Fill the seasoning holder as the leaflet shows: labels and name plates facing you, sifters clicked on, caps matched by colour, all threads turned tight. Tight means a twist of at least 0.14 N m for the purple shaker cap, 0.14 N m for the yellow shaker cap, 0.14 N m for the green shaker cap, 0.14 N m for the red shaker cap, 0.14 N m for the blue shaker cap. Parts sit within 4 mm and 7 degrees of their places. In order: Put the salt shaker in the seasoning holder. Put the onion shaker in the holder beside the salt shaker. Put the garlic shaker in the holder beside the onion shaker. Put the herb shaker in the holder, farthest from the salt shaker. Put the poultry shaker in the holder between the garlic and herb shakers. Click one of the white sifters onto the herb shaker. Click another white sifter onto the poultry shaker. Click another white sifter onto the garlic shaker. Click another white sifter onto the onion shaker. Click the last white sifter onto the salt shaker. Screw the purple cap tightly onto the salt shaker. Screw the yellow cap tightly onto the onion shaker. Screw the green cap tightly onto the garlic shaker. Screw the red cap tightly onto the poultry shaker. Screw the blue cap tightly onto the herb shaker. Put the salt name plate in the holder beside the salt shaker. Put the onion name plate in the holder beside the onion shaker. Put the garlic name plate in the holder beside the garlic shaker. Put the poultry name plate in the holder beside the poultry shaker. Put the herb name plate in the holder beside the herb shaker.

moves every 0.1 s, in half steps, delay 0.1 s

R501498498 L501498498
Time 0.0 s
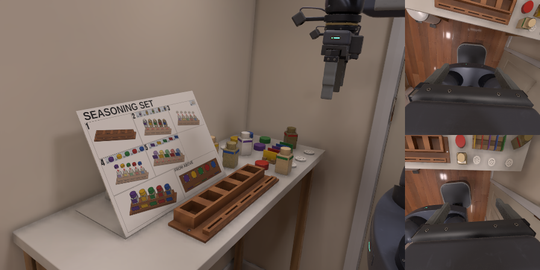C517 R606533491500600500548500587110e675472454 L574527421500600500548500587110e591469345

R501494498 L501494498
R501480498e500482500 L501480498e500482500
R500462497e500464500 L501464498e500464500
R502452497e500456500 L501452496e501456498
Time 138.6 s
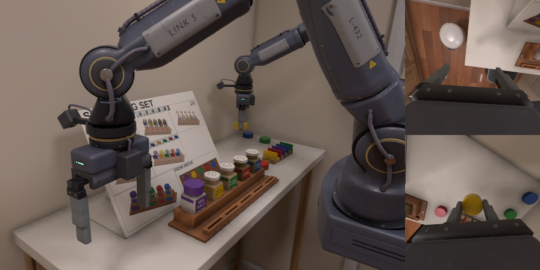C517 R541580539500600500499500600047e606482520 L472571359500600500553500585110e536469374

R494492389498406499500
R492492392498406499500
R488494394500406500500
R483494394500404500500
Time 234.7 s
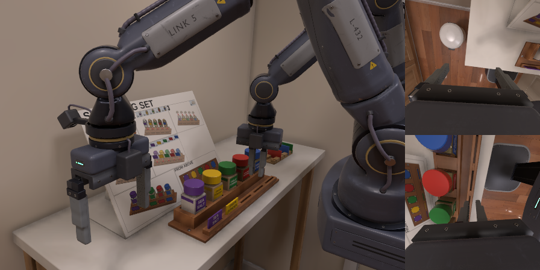C517 R543587447500600500593500464020e596471437 L472571359500600500553500585110e536469374

R571496589501460498500
R567496591501458498500
R563498594500458500500
R559498596500456500500
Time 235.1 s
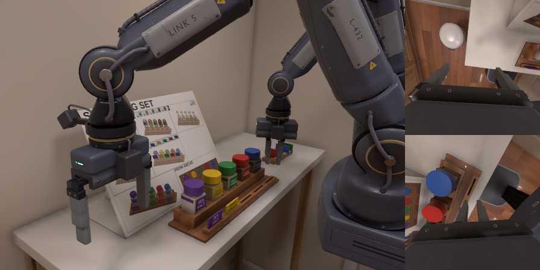C517 R558586467500600500600500494020e601463455 L472571359500600500553500585110e536469374

R554496597503456499500
R550496599503456499500
R547496600500458500500
R544496605500458500500
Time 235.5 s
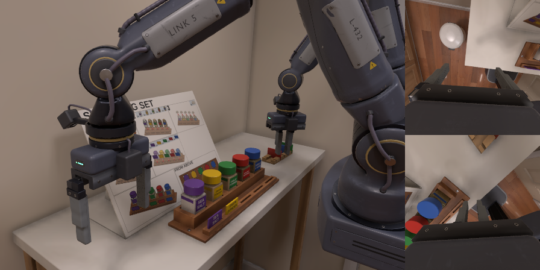C517 R570586488500600500596500527020e607460473 L472571359500600500553500585110e536469374

R540496607501458498500
R536496607503460499500
R532496605502464501500
R531498606500466500500
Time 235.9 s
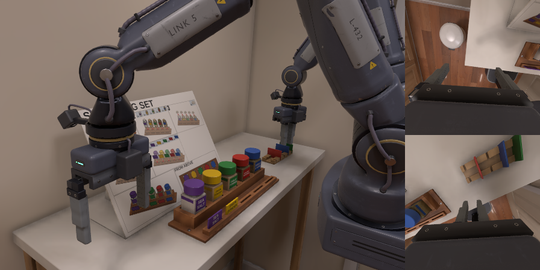C517 R578585511500600500583500555020e615460489 L472571359500600500553500585110e536469374

R531498606501468498500
R530500608501472498500
R530504601502476501500
R525518579502486501500
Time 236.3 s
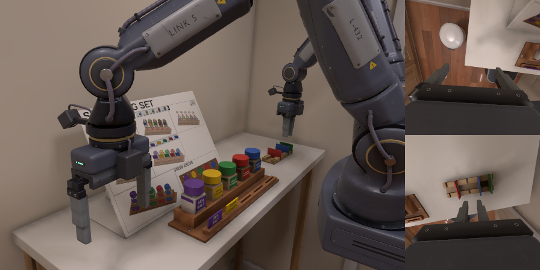C517 R585585534500600499568500573020e619464501 L472571359500600500553500585110e536469374

R518530557500494500500
R508524529500498500500
R503514509
R501504498
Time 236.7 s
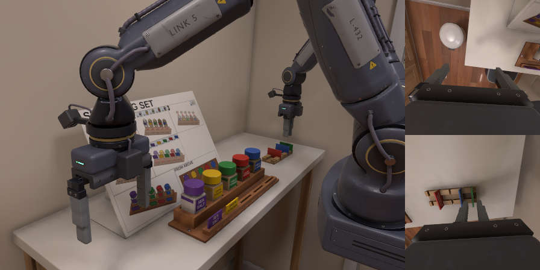C517 R589590547500600499563500578020e617469509 L472571359500600500553500585110e536469374

hold
hold
R501500498
hold
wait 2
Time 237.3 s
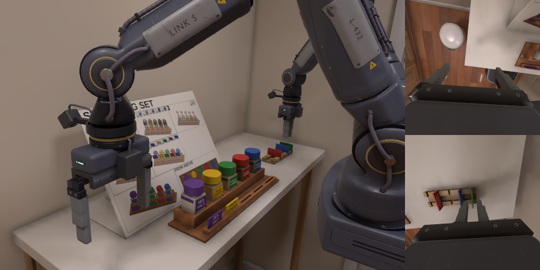C517 R588591547500600500563500578020e617469509 L472571359500600500553500585110e536469374

hold
R503520499
R502540497
R502544497
R503538499
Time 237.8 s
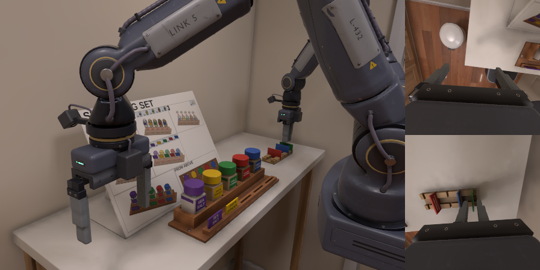C517 R588596547500600500563500578020e614471511 L472571359500600500553500585110e536469374

R503522499
hold
hold
R503498499500500500480
hold
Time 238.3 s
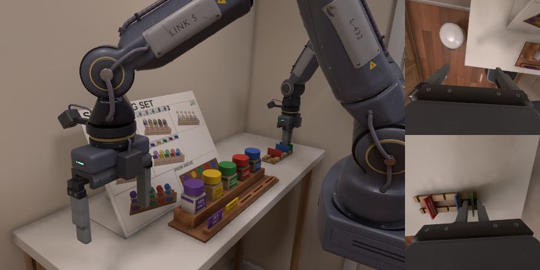C517 R589600547500600500563500578020e612474514 L472571359500600500553500585110e536469374

hold
hold
hold
hold
hold
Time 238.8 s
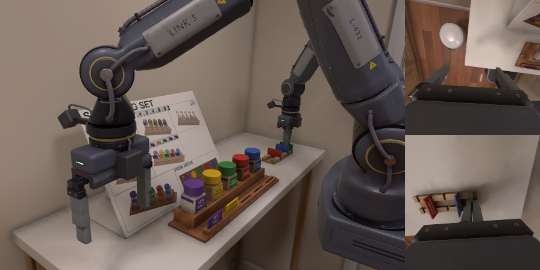C517 R589600547500600500563500578003e612474514 L472571359500600500553500585110e536469374

hold
R500464500
R499432494
R496424469500506500500e528456446
R490436441500514500500
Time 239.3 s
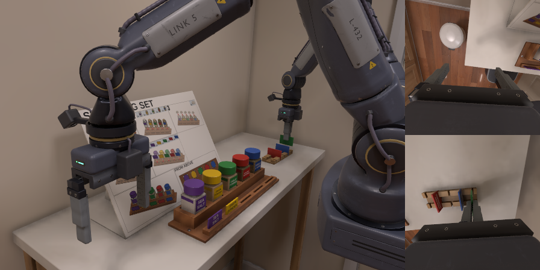C517 R588591546500600500563500578003e615470510 L472571359500600500553500585110e536469374

R484462415500522500500
R480490399500528500500
R477504392500534500500
R476504391500540500500
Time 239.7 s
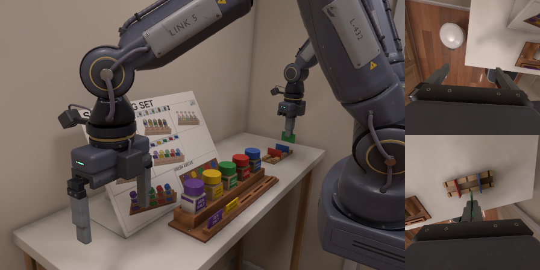C517 R584585526500600500576500565003e618463498 L472571359500600500553500585110e536469374

R476504394500542500500
R475504395500544500500
R469504394497548501500
R463504395497550501500
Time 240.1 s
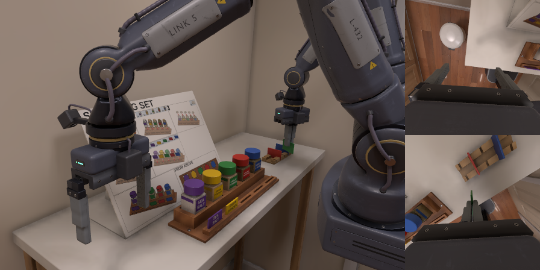C517 R578586503500600501593499537003e613460485 L472571359500600500553500585110e536469374

R458504399499548502500
R453504400499550502500
R448502404499550502500
R442502405499548502500
